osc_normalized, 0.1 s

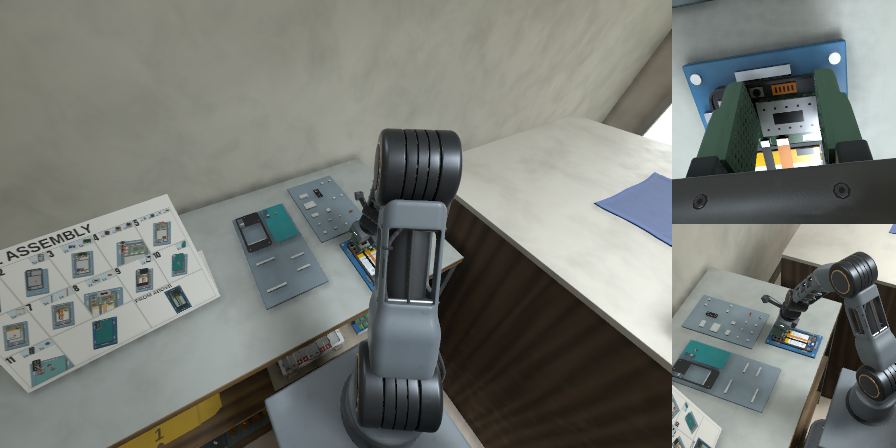R 453 -213 35, 34 -2 -94, 0 -100 2, 39. Base. Head -29 47. Camera 10 128 691, 60 -33 -73, -48 -87 0

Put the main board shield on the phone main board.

[-0.002, 0.002, 0.011, 0.000, 0.000, 0.000, -0.15, 0.000, 0.000, 0.000, 0.000, 0.000]
